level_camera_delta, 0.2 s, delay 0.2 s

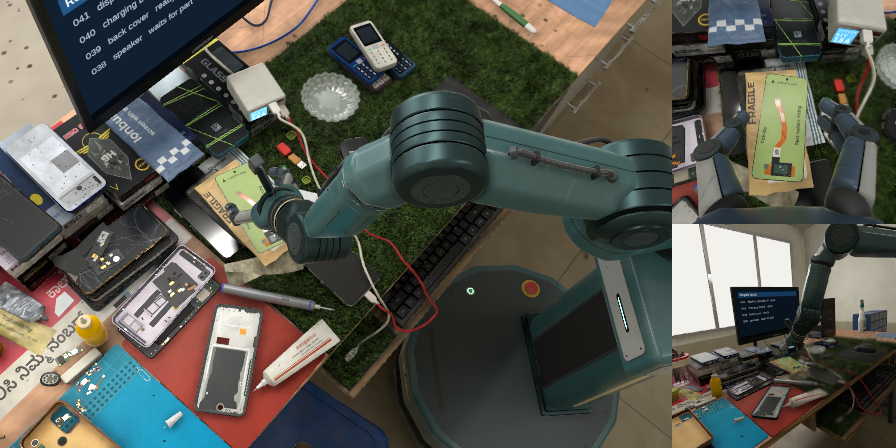R -41 871 476, -39 68 62, 78 -11 61, 70, tips 0 -43 123, 10 42 123, -10 42 123. Camera 955, 9 89 44, 100 -10 0

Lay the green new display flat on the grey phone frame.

R501502503500506500501t500499500i500501500m500501500
